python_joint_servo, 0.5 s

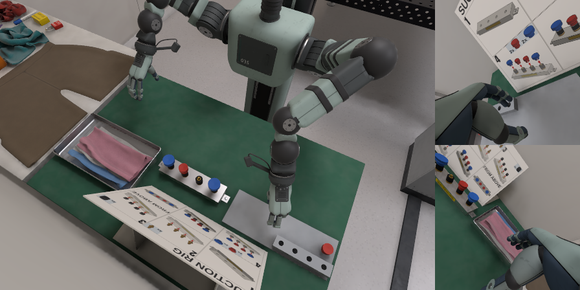R joints 156 56 56 129 72 -7 -21, 430 -247 176, -1 0 -100, 100 1 -1, 81, tips 12 -11 103, 18 88 105, 4 90 105, -11 90 102. L joints 139 25 30 100 52 0 5, 569 280 88, 1 0 -100, -86 -51 0, 48, tips 12 -9 104, 20 -69 106, 5 -70 106, -9 -34 55. Torso joints 618. Base. Camera 832 267 802, -45 -27 -85, -51 86 -1
right.servo_j([2.726, 0.978, 0.972, 2.260, 1.263, -0.121, -0.363])
right.gripper.move(0.081)
right.move_thumb(0.012, -0.011, 0.103)
right.move_index(0.018, 0.088, 0.105)
right.move_middle(0.004, 0.090, 0.105)
right.move_ring(-0.011, 0.090, 0.102)
left.servo_j([2.433, 0.437, 0.517, 1.753, 0.911, 0.002, 0.087])
left.gripper.move(0.048)
left.move_thumb(0.012, -0.009, 0.104)
left.move_index(0.020, -0.069, 0.106)
left.move_middle(0.005, -0.070, 0.106)
left.move_ring(-0.009, -0.034, 0.055)
torso.move(0.618)
base.move(0.000, 0.000, 0.000)

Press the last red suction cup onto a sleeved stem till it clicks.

right.servo_j([2.725, 0.979, 0.972, 2.262, 1.262, -0.119, -0.362])
right.move_index(0.018, 0.089, 0.104)
right.move_middle(0.004, 0.089, 0.105)
left.servo_j([2.405, 0.492, 0.418, 1.624, 0.991, -0.037, 0.177])
left.move_thumb(0.013, -0.008, 0.104)
